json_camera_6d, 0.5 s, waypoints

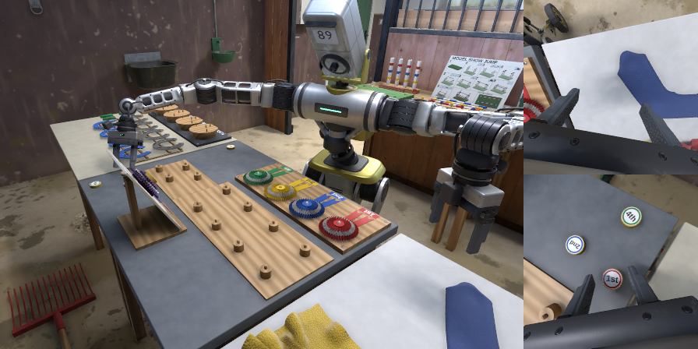R -495 -33 1165, -7 100 3, -98 -8 16, 52. L 393 117 666, 0 89 45, 23 44 -87, 95. Base. Camera 537, 0 -89 -45
{"right": {"position": [-0.495, -0.033, 1.165], "rotation": [-0.157, 0.014, -0.988, -0.985, -0.077, 0.155], "gripper": 0.052}, "left": {"position": [0.393, 0.117, 0.666], "rotation": [0.973, -0.101, 0.207, 0.230, 0.437, -0.870], "gripper": 0.095}, "base": [0.000, 0.000, 0.000]}

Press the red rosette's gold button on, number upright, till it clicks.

{"right": {"position": [-0.494, -0.016, 1.174], "rotation": [-0.147, 0.019, -0.989, -0.987, -0.073, 0.145], "gripper": 0.012}, "left": {"position": [0.393, 0.117, 0.666], "rotation": [0.973, -0.101, 0.207, 0.230, 0.437, -0.870], "gripper": 0.095}, "base": [0.000, 0.000, 0.000]}
